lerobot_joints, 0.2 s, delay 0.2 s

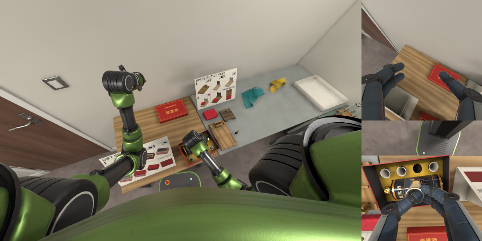R joints -31 -20 120 -39 -105 -86, 315 -152 968, -1 4 -100, -31 95 4, 0, tips 0 -6 144, 12 5 146, -12 7 146. L joints -10 20 132 7 -101 129, 576 179 1297, 45 35 -82, 61 -80 0, 70, tips 0 44 145, 12 -43 146, -12 -42 147. Torso joints 796. Base. Camera 97 -8 1783, 47 -6 -88, -13 -99 0
{"right_j1.pos": -30.9, "right_j2.pos": -20.3, "right_j3.pos": 120.1, "right_j4.pos": -38.5, "right_j5.pos": -105.5, "right_j6.pos": -85.6, "right_grip.pos": 0, "right_thumb_x.pos": 0.0, "right_thumb_y.pos": -5.8, "right_thumb_z.pos": 144.1, "right_index_x.pos": 11.5, "right_index_y.pos": 5.4, "right_index_z.pos": 146.1, "right_middle_x.pos": -11.5, "right_middle_y.pos": 6.5, "right_middle_z.pos": 145.8, "left_j1.pos": -10.3, "left_j2.pos": 19.5, "left_j3.pos": 132.4, "left_j4.pos": 6.5, "left_j5.pos": -101.2, "left_j6.pos": 128.8, "left_grip.pos": 55, "left_thumb_x.pos": 0.0, "left_thumb_y.pos": 44.0, "left_thumb_z.pos": 145.4, "left_index_x.pos": 11.5, "left_index_y.pos": -43.0, "left_index_z.pos": 146.5, "left_middle_x.pos": -11.5, "left_middle_y.pos": -42.4, "left_middle_z.pos": 146.7, "t1.pos": 795.5, "forward.pos": 0.0, "left.pos": 0.0, "turn_left.pos": 0.0}

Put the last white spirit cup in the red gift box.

{"right_j1.pos": -37.5, "right_j2.pos": -25.1, "right_j3.pos": 121.3, "right_j4.pos": -39.8, "right_j5.pos": -106.2, "right_j6.pos": -79.9, "right_grip.pos": 0, "right_thumb_x.pos": 0.0, "right_thumb_y.pos": 4.2, "right_thumb_z.pos": 139.0, "right_index_x.pos": 11.5, "right_index_y.pos": -2.6, "right_index_z.pos": 142.3, "right_middle_x.pos": -11.5, "right_middle_y.pos": -1.5, "right_middle_z.pos": 142.3, "left_j1.pos": -10.2, "left_j2.pos": 19.5, "left_j3.pos": 132.3, "left_j4.pos": 6.6, "left_j5.pos": -101.1, "left_j6.pos": 128.8, "left_grip.pos": 56, "left_thumb_x.pos": 0.0, "left_thumb_y.pos": 44.0, "left_thumb_z.pos": 145.3, "left_index_x.pos": 11.5, "left_index_y.pos": -43.1, "left_index_z.pos": 146.4, "left_middle_x.pos": -11.5, "left_middle_y.pos": -42.8, "left_middle_z.pos": 146.8, "t1.pos": 795.5, "forward.pos": 0.1, "left.pos": 0.0, "turn_left.pos": 0.0}
